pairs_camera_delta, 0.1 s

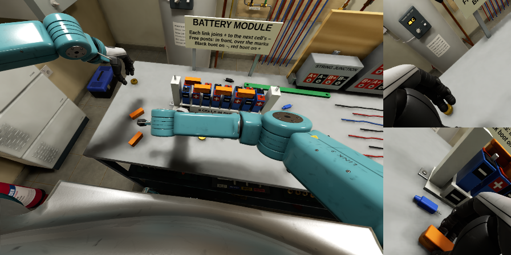R -44 0 606, 0 51 86, 40 -79 47, 19, tips 15 28 124, 24 62 125, 6 62 126. L -239 -188 548, 1 50 86, -14 86 -50, 35, tips 15 -22 125, 24 -72 125, 6 -72 125. Base. Camera 539, 0 -51 -86

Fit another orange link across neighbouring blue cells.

R: position x=+0 y=+0 z=+0 grip=-16 thumb thumb_x=+1 thumb_y=+8 thumb_z=-2 index index_x=-1 index_y=-5 index_z=-1 middle middle_x=+0 middle_y=-5 middle_z=-2 | L: position x=+0 y=+0 z=+0 thumb thumb_x=+0 thumb_y=+0 thumb_z=+0 index index_x=+0 index_y=+1 index_z=+0 middle middle_x=+0 middle_y=+1 middle_z=+0 | base forward=+0 left=+0 turn_left=+0.0
